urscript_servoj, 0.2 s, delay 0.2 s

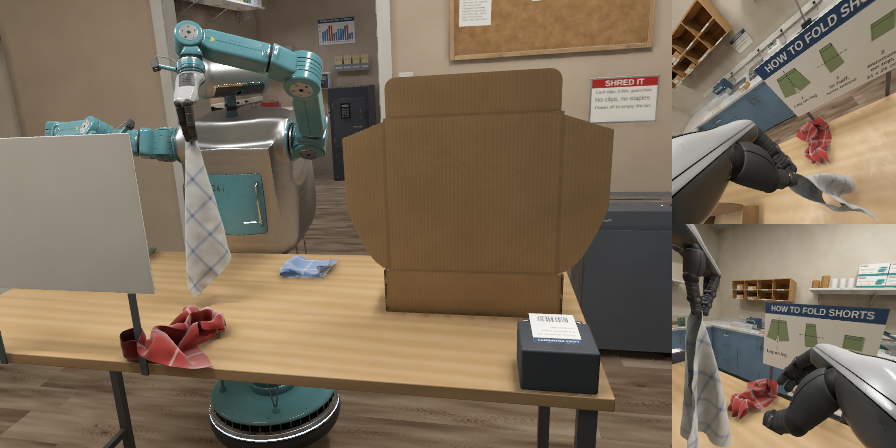R joints 119 62 -96 126 70 -37 82, 502 -102 303, 10 67 -74, 96 13 25, 39, tips 15 20 125, 21 74 126, 4 74 126. L joints 140 18 -92 79 97 -103 80, 515 94 410, -13 -6 -99, -91 -38 15, 0, tips 14 -40 125, 20 -51 126, 5 -50 125. Torso joints 255. Base. Camera 1676 760 536, -93 -27 -27, -26 96 -7
servoj([2.0781, 1.0800, -1.6692, 2.2005, 1.2261, -0.6370, 1.4394]) # right
rq_move(151) # right
set_thumb([0.015, 0.020, 0.125]) # right
set_index([0.021, 0.074, 0.126]) # right
set_middle([0.004, 0.074, 0.126]) # right
servoj([2.4374, 0.3185, -1.6089, 1.3732, 1.6859, -1.8035, 1.3971]) # left
rq_move(255) # left
set_thumb([0.014, -0.040, 0.125]) # left
set_index([0.020, -0.051, 0.126]) # left
set_middle([0.005, -0.050, 0.125]) # left
set_torso([0.255])
set_base([0.000, 0.000, 0.0000])

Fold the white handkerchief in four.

servoj([1.8569, 1.1380, -1.6182, 2.2769, 0.8461, -0.5418, 1.8611]) # right
rq_move(150) # right
servoj([2.4899, 0.2737, -1.7088, 1.3040, 1.7302, -1.8162, 1.5035]) # left
set_thumb([0.016, -0.054, 0.121]) # left
set_index([0.020, -0.042, 0.123]) # left
set_middle([0.005, -0.046, 0.123]) # left
